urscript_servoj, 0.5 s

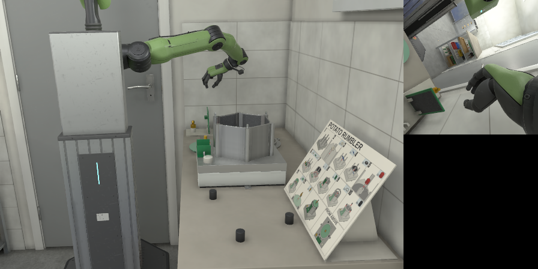R joints -40 109 58 86 24, 434 -510 1028, 49 24 -84, -18 97 17, 22, tips 15 28 124, 24 65 125, 6 65 125, -10 40 66. Torso joints 677. Base. Camera -1493 -269 1360, 95 -9 -30, -10 -99 -2
servoj([-0.6930, 1.8941, 1.0182, 1.5056, 0.4163])
rq_move(196)
set_thumb([0.015, 0.028, 0.124])
set_index([0.024, 0.065, 0.125])
set_middle([0.006, 0.065, 0.125])
set_ring([-0.010, 0.040, 0.066])
set_torso([0.677])
set_base([0.000, 0.000, 0.0000])

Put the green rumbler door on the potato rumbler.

servoj([-0.7148, 1.7837, 1.2078, 1.1680, 0.4423])
set_base([0.000, 0.000, -0.0002])
